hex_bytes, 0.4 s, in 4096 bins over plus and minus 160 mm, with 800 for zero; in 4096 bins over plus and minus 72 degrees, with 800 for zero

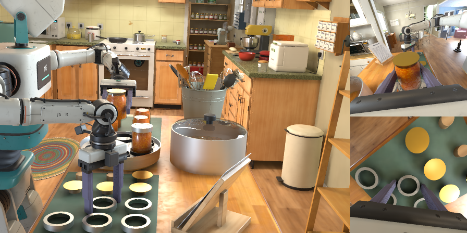R -173 539 1054, 0 100 0, 67 0 74, 87. L -187 361 1401, 7 34 -94, -100 0 -7, 71. Camera 561, 1 26 97, 100 -5 0

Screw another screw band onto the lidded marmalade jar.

8058067F58008017FA819800800800800800800851
